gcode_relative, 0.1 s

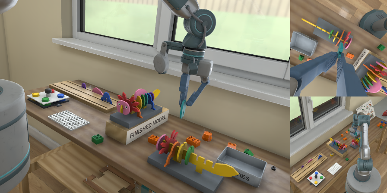R 522 -403 213, 0 1 -100, -31 95 0, 5. Base. Camera -80 -763 481, 70 62 -35, 69 -72 10

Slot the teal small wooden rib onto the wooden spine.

G91 G1 X-1.5 Y-21.8 Z-11.0 A0.3 B0.1 C-2.5 S0.0
